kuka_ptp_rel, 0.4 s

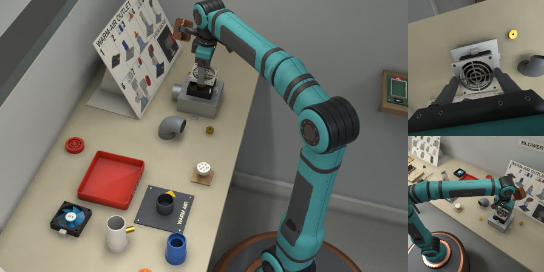R joints 44 -3 100 0 83 -46, 468 -395 131, 0 0 -100, -3 100 0, 81. Camera 187 1046 1326, 12 -69 -71, -96 -25 8

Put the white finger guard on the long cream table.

PTP_REL {A1 7.02, A2 4.18, A3 -5.31, A4 -0.01, A5 1.14, A6 -7.02}
GRIP(71.3)
